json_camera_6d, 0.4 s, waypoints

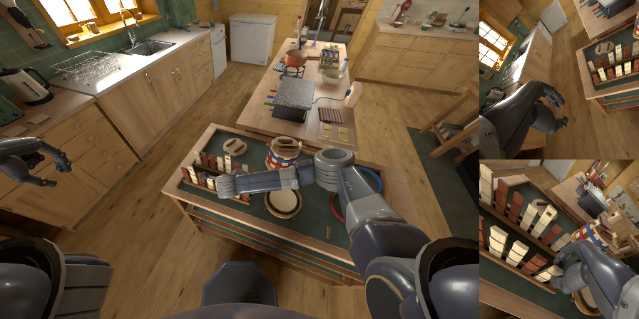R -12 120 720, 0 62 79, 34 -74 58, 23, tips 15 28 124, 24 66 125, 6 66 125, -10 40 66, -21 39 59. L -432 36 376, 0 62 78, 0 78 -62, 23, tips 15 -28 124, 24 -66 125, 6 -65 125, -10 -40 66, -21 -39 59. Base. Head 0 52. Camera 771, 0 -62 -78
{"right": {"position": [-0.012, 0.120, 0.720], "rotation": [-0.940, -0.267, 0.211, 0.340, -0.740, 0.581], "gripper": 0.023, "thumb": [0.015, 0.028, 0.124], "index": [0.024, 0.066, 0.125], "middle": [0.006, 0.066, 0.125], "ring": [-0.010, 0.040, 0.066], "little": [-0.021, 0.039, 0.059]}, "left": {"position": [-0.432, 0.036, 0.376], "rotation": [1.000, 0.000, -0.002, -0.001, 0.783, -0.622], "gripper": 0.023, "thumb": [0.015, -0.028, 0.124], "index": [0.024, -0.066, 0.125], "middle": [0.006, -0.065, 0.125], "ring": [-0.010, -0.040, 0.066], "little": [-0.021, -0.039, 0.059]}, "base": [0.000, 0.000, 0.000], "head": [0.002, 0.900]}

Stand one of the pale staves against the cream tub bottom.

{"right": {"position": [-0.012, 0.120, 0.720], "rotation": [-0.940, -0.267, 0.211, 0.340, -0.739, 0.581], "gripper": 0.009, "thumb": [0.015, 0.036, 0.124], "index": [0.024, 0.058, 0.125], "middle": [0.006, 0.057, 0.125], "ring": [-0.010, 0.040, 0.066], "little": [-0.021, 0.039, 0.059]}, "left": {"position": [-0.432, 0.036, 0.376], "rotation": [1.000, 0.001, -0.001, -0.001, 0.784, -0.621], "gripper": 0.023, "thumb": [0.015, -0.028, 0.124], "index": [0.023, -0.066, 0.126], "middle": [0.006, -0.065, 0.125], "ring": [-0.010, -0.040, 0.066], "little": [-0.021, -0.039, 0.060]}, "base": [0.000, 0.000, 0.000], "head": [0.003, 0.900]}
